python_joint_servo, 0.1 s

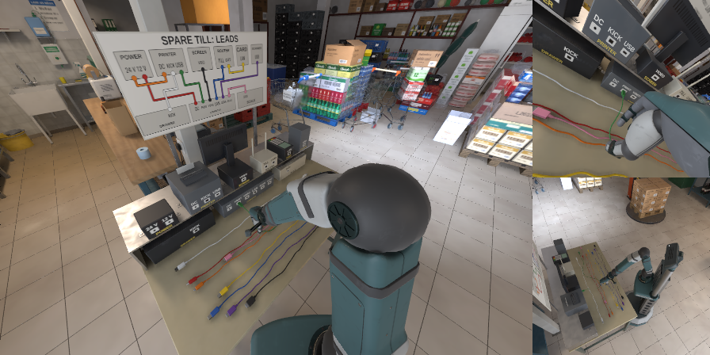R joints -22 11 134 -2 1, 472 184 137, 0 1 -100, 93 37 0, 18, tips 15 23 125, 16 70 126, 6 43 74. Torso joints 657. Base. Head -3 39. Camera 27 169 770, 77 -4 -63, -5 -100 0
arm.servo_j([-0.386, 0.198, 2.338, -0.043, 0.015])
arm.gripper.move(0.018)
arm.move_thumb(0.015, 0.023, 0.125)
arm.move_index(0.016, 0.070, 0.126)
arm.move_middle(0.006, 0.043, 0.074)
torso.move(0.657)
base.move(0.000, 0.000, 0.000)
head.move(-0.053, 0.687)

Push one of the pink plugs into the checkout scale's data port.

arm.servo_j([-0.386, 0.197, 2.340, -0.044, 0.014])
arm.gripper.move(0.019)
arm.move_index(0.016, 0.070, 0.125)
base.move(0.015, 0.000, 0.048)
